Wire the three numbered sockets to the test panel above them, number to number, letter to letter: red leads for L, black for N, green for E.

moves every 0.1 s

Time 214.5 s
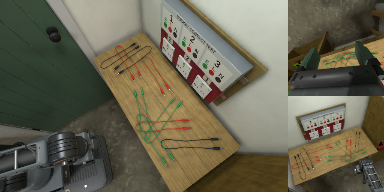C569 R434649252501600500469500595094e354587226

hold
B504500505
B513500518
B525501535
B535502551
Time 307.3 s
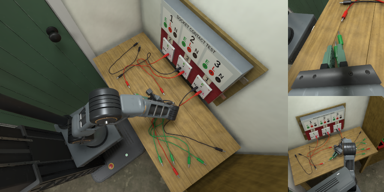C569 R482687317428549549556500583011e460603282

R511468497500512500500
R518464496502520499500
R522464497503526500500
R523467501503528500500
R522470505502529500500
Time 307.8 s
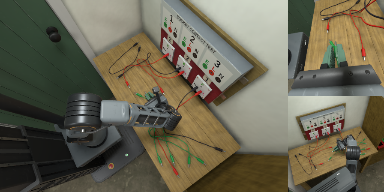C569 R492668317456548576586497552011e448595276

R520472508502530500500
R520473510502530500500
R520474511502530500500
R519475512502530499500
R519476512502529499500
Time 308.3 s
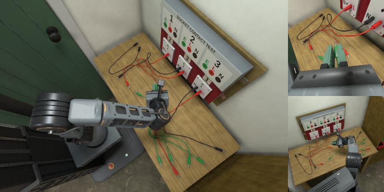C569 R503654323504544589600496497011e431588274

R519478513502529500500
R519480514502530500500
R520483515501530500500
R521487515501529500500
R523491516500529501500
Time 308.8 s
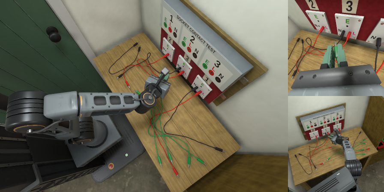C569 R514644332551542575583498444011e416586274

R524494517499529502500
R524498517499527503500
R523503516498524504500
R518507512498516504500
R512509509498508503500
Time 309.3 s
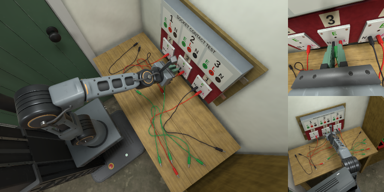C569 R525645339574548547554501416011e420586278

R508507505
R505506503
R502503501
R501501501
hold
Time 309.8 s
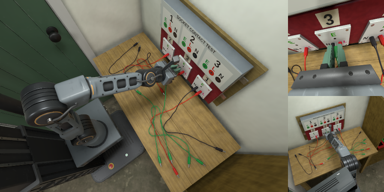C569 R527647341574549546553501415011e423587280

hold
hold
R501500501501501501500
R502500502
R502500501
R501500500
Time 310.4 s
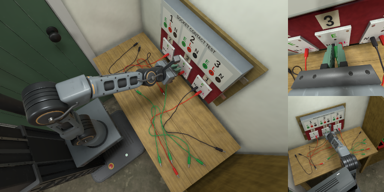C569 R528647341574549546552502415011e424587280

hold
hold
R500500500501500501500
R500500500503500502500
R501499500505500503500
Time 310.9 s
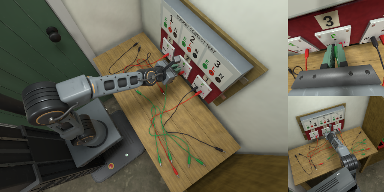C569 R528647341574549547552504414011e424587280

R501500499506500504500
R500500499507500506500
R500500500507500506500
R500500500505500504500
hold
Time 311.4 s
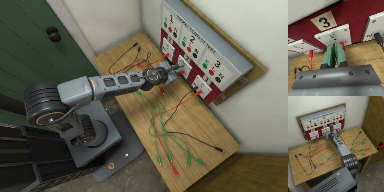C569 R528647341569549552551518416011e425587280

hold
hold
R501500501
R503500502
R504500502
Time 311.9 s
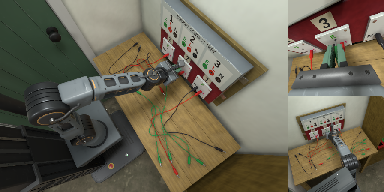C569 R529647341569549552551518416011e425587280

R505499502
R505499503
R505500503
R505500503
R505500503
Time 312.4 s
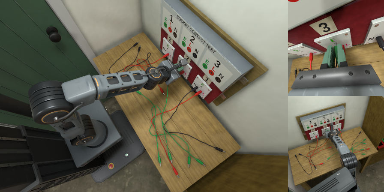C569 R531647343569550552551518416011e427588282

R507499504500500499500
R507499504
R507499504
R509499505501500499500
R510499506
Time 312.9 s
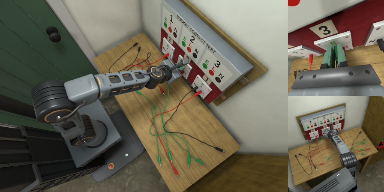C569 R532647344569549553551518416011e429588282

R511498506
R511498506501501498500
R512498507
R502500501500500500500
hold
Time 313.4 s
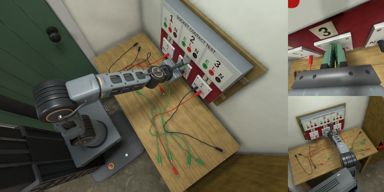C569 R533647344570549553551518416011e429588283

hold
hold
hold
hold
R500500500
hold
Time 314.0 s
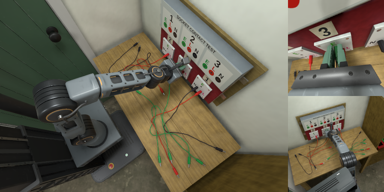C569 R533647344570549553551518416011e429588283

hold
hold
R500500500500500500510
R500500500500500500507
hold
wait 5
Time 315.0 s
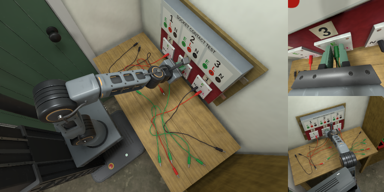C569 R533647344570549553551518416018e429588283

R495493496500501500500
R488486490501504499500
R482484477501511499500
R480489465500519499500
R482496456499524499500
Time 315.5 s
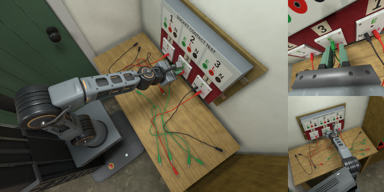C569 R526641334578547541537518409018e418586277

R486505452498527500500
R490511451498529501500
R491514450498529502500
R492516450497529502500
R493517449497529503500
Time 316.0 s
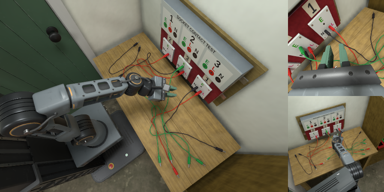C569 R521647307587549495486515402018e411586273

R493518450497529503500
R493519450497529503500
R493520450497529503500
R494520450497529503500
R494521451497529504500
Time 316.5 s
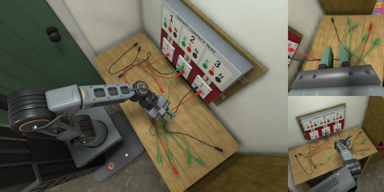C569 R518657280569552450437509423018e418586276

R493522452497529504500
R493523452496529503500
R494526452496529503500
R495528457497526503500
R495529462498523502500
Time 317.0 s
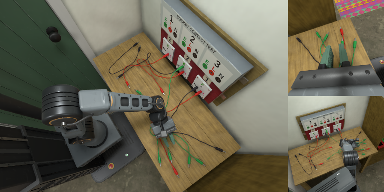C569 R515670255532551420407501464018e436590279

R497528473499515501500
R499525485499507501500
R500514494
R500505499
hold
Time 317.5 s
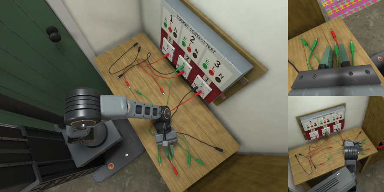C569 R515680247519550416403500478018e447594279

hold
R507507493500500500503
R512515487500499500500
R510518489
R504516496
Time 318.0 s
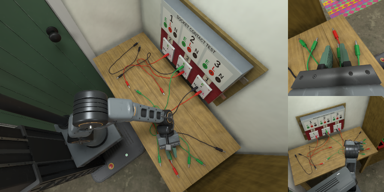C569 R518685243520550416403499477021e452597278

R502511500
R504506501
R506506502
R507508502
R507508501
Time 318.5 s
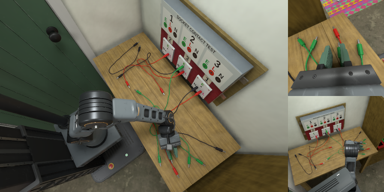C569 R520687243519549415403499477024e455599279

R505509501
R503510500
R502511500
R502511500
R502512500
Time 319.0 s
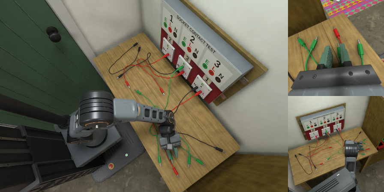C569 R520687243519548415403498477023e456599279

hold
hold
R501507500
R500502500
hold
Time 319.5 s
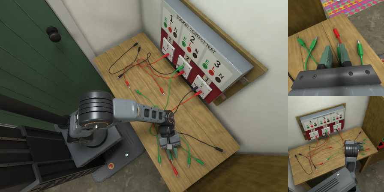C569 R520687243519549415403498477022e455599279

hold
R501502501
R501501501
R499500500500500500500
R497498500500500501500
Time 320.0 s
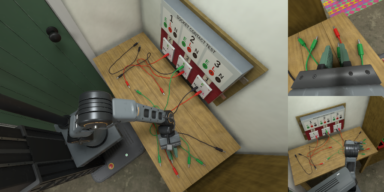C569 R520687243520549415403499477021e454599279

R497499501
R498501501
R499504501
R500505500
R500505500
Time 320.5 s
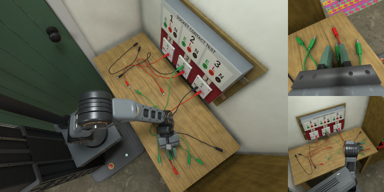C569 R519688244519550415403498477021e454599279

R501505500
R501505500
R500504500
hold
hold
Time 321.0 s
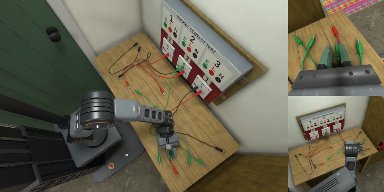C569 R519689243519549415403498477022e456599279

hold
R501503500500500500478
hold
hold
hold
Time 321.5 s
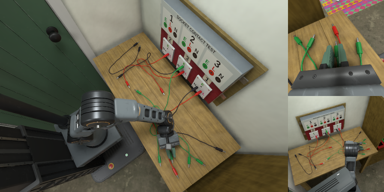C569 R518689243519549415403497477012e456600279

hold
hold
hold
hold
R504492501501498499500
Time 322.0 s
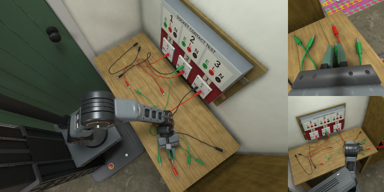C569 R518689243519549415403497477012e456600279

R507480503501495499500
R516474509501488499500
R526476515501480499500
R534481520501474499500
R537487522501471499500
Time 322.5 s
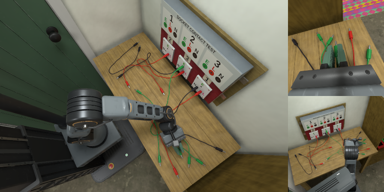C569 R529678250542550424413499451012e447595279

R539493524500470499500
R540498525500470499500
R541503525501469499500
R540507525501470499500
R539511525501471499500
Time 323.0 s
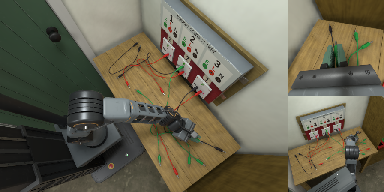C569 R550677264576549458452501412012e450596278

R536515525500473500500
R528518519500479501500
R520520514500485501500
R511520507500492500500
R504518503501497500500
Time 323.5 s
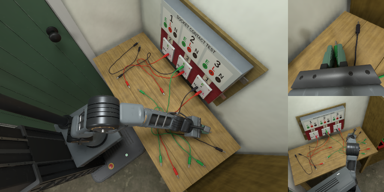C569 R564687273585550486484500401012e460603276

R500511501
R500503500500500500500
hold
R500501500
R500501500500500500510
R500501500500500500508
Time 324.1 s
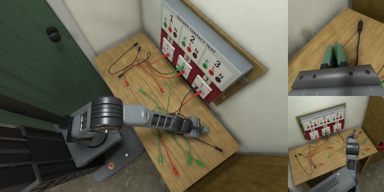C569 R564689273586550487485500401012e462604276

hold
hold
hold
hold
hold
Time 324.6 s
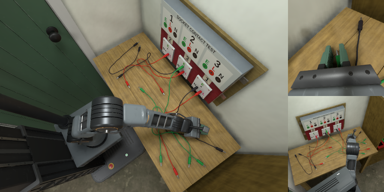C569 R564690273586550487485500401020e462604276

hold
R498489499500501500500
R495479497500503500500
R487477493500508499500
R478481488501514499500
